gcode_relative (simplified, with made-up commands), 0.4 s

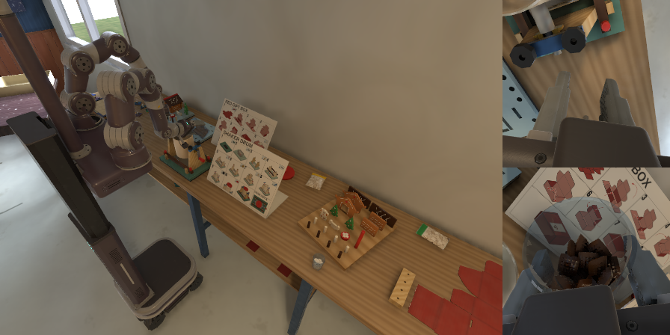R 491 -20 251, 93 5 -38, 33 -58 74, 72. L 410 194 208, -1 0 -100, -88 48 1, 33. Base. Camera -217 -1008 993, 57 49 -65, 65 -76 0

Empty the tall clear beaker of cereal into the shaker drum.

T1 G91 G1 X-1.3 Y1.5 Z0.2 A-14.5 B-8.2 C1.0 S68.7
